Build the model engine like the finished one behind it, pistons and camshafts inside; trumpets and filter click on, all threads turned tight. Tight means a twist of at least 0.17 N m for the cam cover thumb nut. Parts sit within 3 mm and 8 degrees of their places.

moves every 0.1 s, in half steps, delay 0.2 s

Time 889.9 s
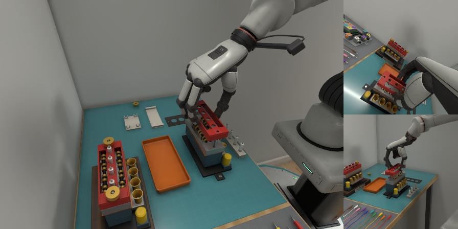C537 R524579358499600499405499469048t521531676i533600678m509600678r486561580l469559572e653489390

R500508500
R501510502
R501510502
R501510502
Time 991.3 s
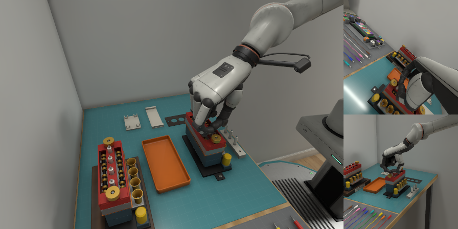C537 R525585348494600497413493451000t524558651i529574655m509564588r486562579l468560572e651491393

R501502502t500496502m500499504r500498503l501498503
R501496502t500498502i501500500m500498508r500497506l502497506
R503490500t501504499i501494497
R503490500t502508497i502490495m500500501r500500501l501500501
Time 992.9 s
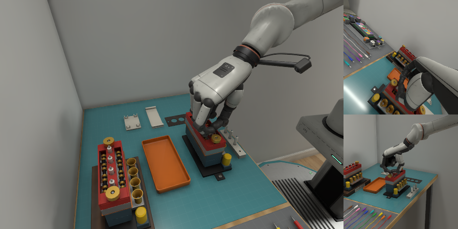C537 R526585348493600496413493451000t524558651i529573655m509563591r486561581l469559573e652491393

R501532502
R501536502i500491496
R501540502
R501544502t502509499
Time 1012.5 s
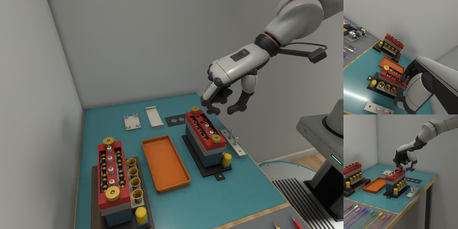C537 R538582365495600499403495476008t524545655i525588657m509561605r486557594l469555584e669488397

R521516516500464500500
R520520515500464500500
R520522515499464498500
R520524515499462498500
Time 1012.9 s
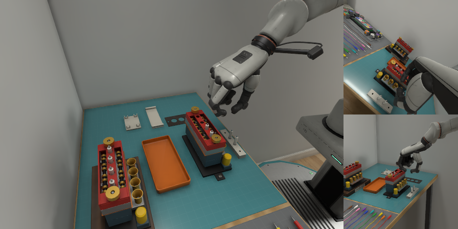C537 R543585368495600498413495451008t524545655i525588657m509561605r486557594l469555584e669488398

R520536515499456498500
R519548513499450498500
R516554513499452498500
R510552510499468498500
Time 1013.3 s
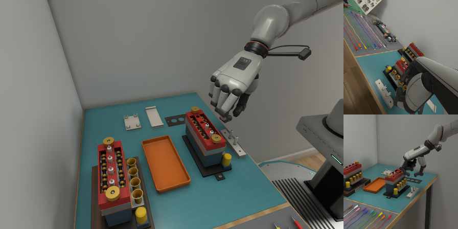C537 R547593370496600496434494425008t524545655i525588657m509561605r486557594l469555584e662489399

R507542505500482497500
R504522502
hold
R503498500500500500500
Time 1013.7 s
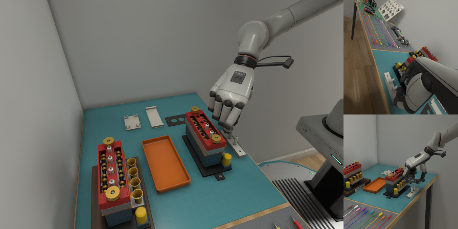C537 R548601371498600495447495415008t524545655i525588657m509561605r486557594l469555584e654490400

hold
hold
R500512500
R502526499
R502526499498500501500
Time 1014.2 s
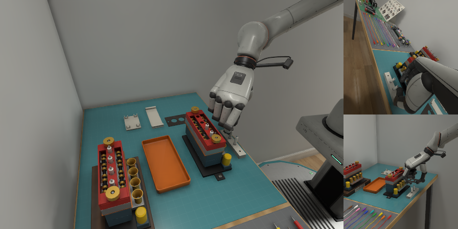C537 R548601371498600495447495415008t524545655i525588657m509561605r486557594l469555584e654490400

R500518500
R503510500
hold
hold
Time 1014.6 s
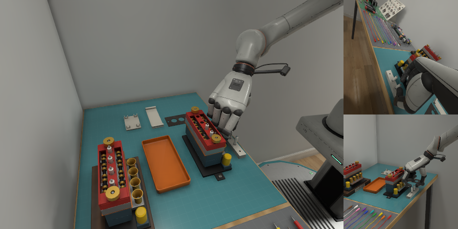C537 R548607371497600495447494415008t524545655i525588657m509561605r486557594l469555584e651491400

hold
Rt500503500i500497500
Rt500505500i501495500
Ri501495500
Rt500503500i501494500
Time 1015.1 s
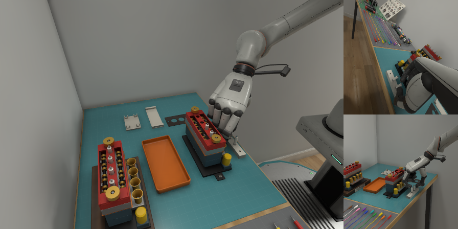C537 R548607371497600495447494415006t524547655i525587657m509561605r486557594l469555584e651491400

Rt500503500i500495500
Rt500503500i500494500
Rt500503500i500494500
Rt501501498i501497498r500500499
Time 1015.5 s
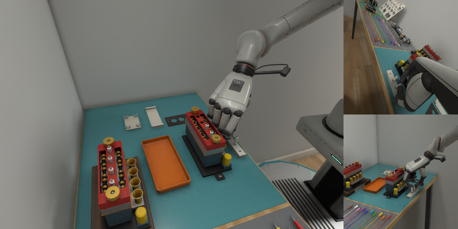C537 R548607371497600495447494415000t524552655i526580658m509561605r486557594l469555584e651491400

Rt501506496i501494495m500501497r500500496l501501497
Rt501511494i502491493m500500495l501501496
R501498502t501511495i502490494r500500496
R501492502i502490495m500500495r500500496l501501496
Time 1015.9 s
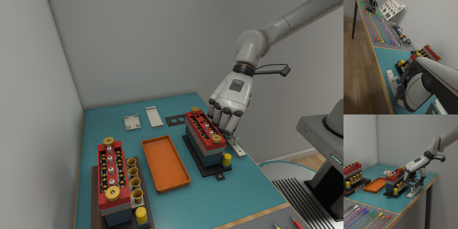C537 R548607371497600495447494415000t524552654i526577656m509562602r486557591l470556582e651491400

R501486502t502511496m500500496r500500496
R500480500m500500496r500501496l501501497
R500474500m500500496r500501496l500501497
R500458500499502498500
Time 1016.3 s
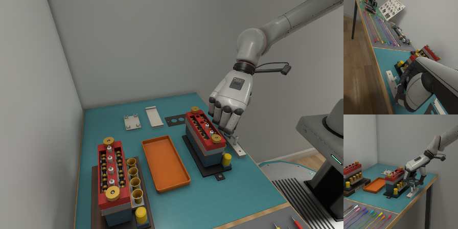C537 R548604371497600495447494415000t524553654i526577656m509562596r486557586l470557577e653491400

R493438498499504498500m500500496r500501496l500501497
R475416492500506500500
R459408485500510500500m500501497r499501497l500501498
R438414478500512500500
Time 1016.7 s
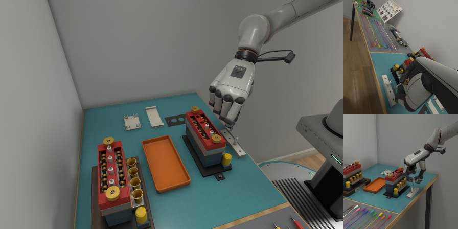C537 R546591370497600494445494417000t524553654i526578656m509562591r486559581l469559574e657490399

R423432475500512500500m500502498r499502499
R422460474500510500500
R429480476498508501500
R446504482500506503500
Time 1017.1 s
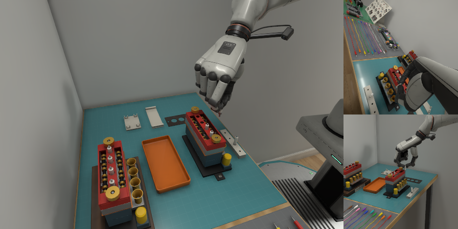C537 R530577365498600495438495422000t524553654i526578656m509564589r485560580l469559573e649492398

R466520489
R486518496
hold
hold
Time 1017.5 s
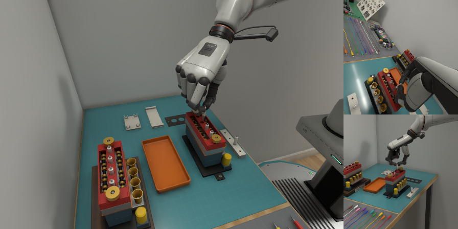C537 R521579362498600496436495423000t524553654i526578656m509564589r485560580l469559573e641495397

hold
hold
hold
hold
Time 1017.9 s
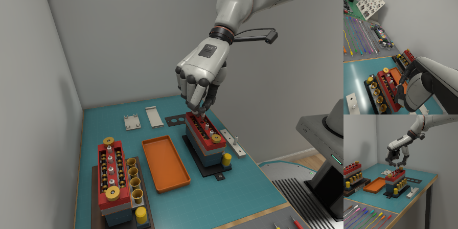C537 R521579362497600495436494423000t524553654i526578656m509564589r485560580l469559573e642494397

R503498503
R503500503
R503504503
R501508502
R501510502
R503510500
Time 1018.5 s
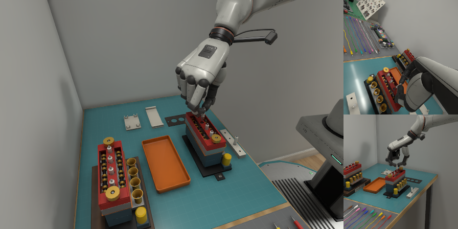C537 R521580362497600495436494423000t524553654i526578656m509564589r485560580l469559573e641494397

R503508500
R503508500
R503510500
R503510500
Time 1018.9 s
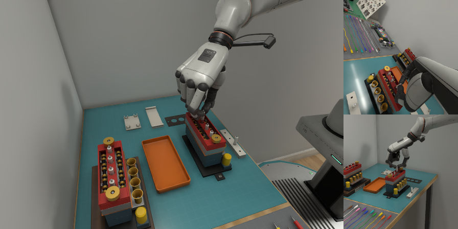C537 R521583362497600495436494423000t524553654i526578656m509564589r485560580l469559573e641495397

R501510502
R501508502
R503508500
R503508500
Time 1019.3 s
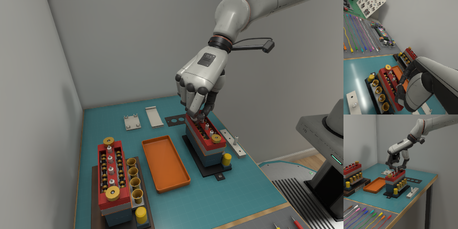C537 R521585362497600495436494423000t524553654i526578656m509564589r485560580l469559573e640495397

R501510502
R503498500
R503496500
hold
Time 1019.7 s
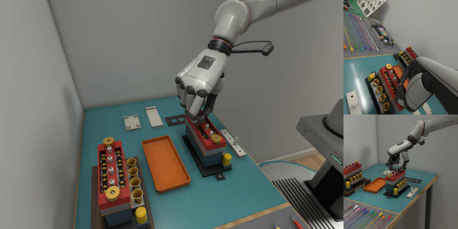C537 R521587362497600495436494423000t524553654i526577656m509564589r485560580l469559573e640495397

hold
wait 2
R501498502t503513493i502487493m500500501
R501502502t504522488i504479487
R501508502499500498500t505526485i506476484
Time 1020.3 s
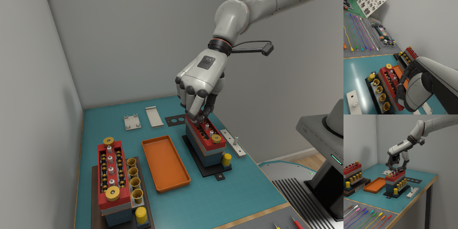C537 R521587362497600495436494423000t524553654i526578656m509564589r485560580l469559573e640495397

R503512500t505527485i506475484
R503516500500500500500r500501499
R503518500m500500499
R503520500
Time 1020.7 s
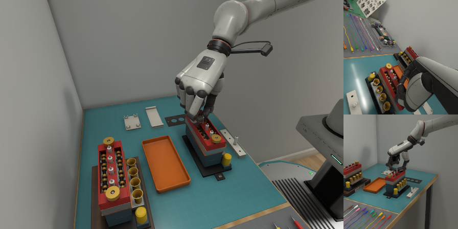C537 R521587362497600495436494423000t524553653i526577656m509564590r485560580l469559573e639495397

R503524500
R503526500
R503526500
R506530501
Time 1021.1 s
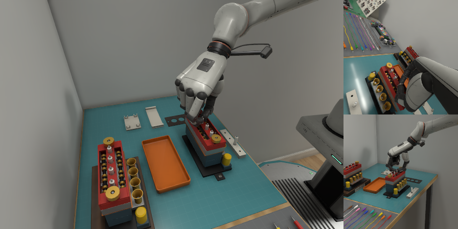C537 R521589362496600495436494424000t524553653i526577656m509564589r486561580l469559573e639495397

R504534499
R504538499
R500500500500500500500
R503500500
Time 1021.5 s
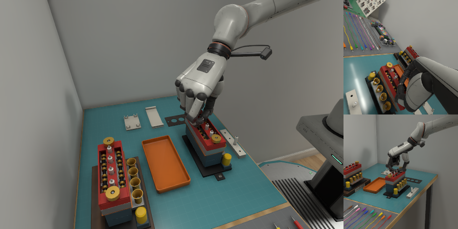C537 R521589362496600495436493424000t524553653i526577655m509564589r486561580l469559573e639495397

R503502500500500500500
hold
hold
hold
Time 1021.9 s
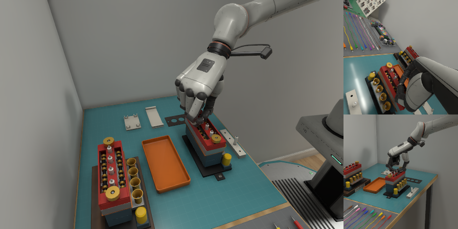C537 R521589362496600495436494424000t524553654i526577656m509564589r486561580l469559573e639495397

R504500499
R504496499
R504496499499500498500
R503496500t504527484i506475483
hold
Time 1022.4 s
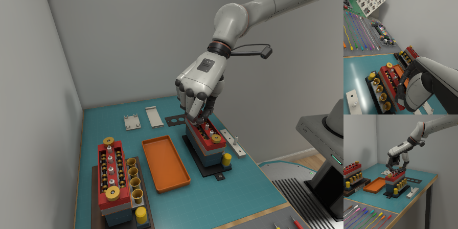C537 R521588362497600495436494424000t524553654i526577656m509564589r486561580l469559573e639495397

hold
Rt502514493i503486492
Rt501500500i500499500
Rt500499500i499501500
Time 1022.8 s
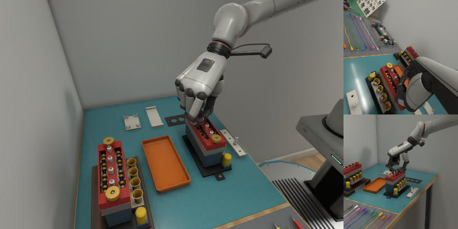C537 R521588362497600495436494424000t524553654i527577656m509564589r486561580l469559573e639495397

Rt500498500i499501500
Rt500499499i500502499
Rt501498499i500502499
Rt501493500i499509499m500498506r500499502l501498503
Ri499508500m500497510r500497509l501497505
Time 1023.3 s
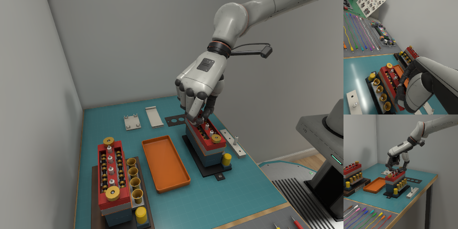C537 R521588362497600495436494424001t524550654i526580656m509564589r486561580l469559573e639495397

Rt500497501m500497511r500499507l501497508
Ri500501501m499500509r500499504
Rt500502500m499501506r500500503l501499505
Rt500501500r500500503
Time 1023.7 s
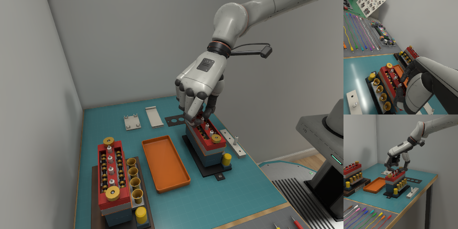C537 R521588362497600495436494424008t525545655i525588656m509561601r486559587l469556580e639495397

R508484501m500501502r500500503l500500503
R518456503500502500500r500500503
R548450505500508500500
R586472507500518500500r500499502
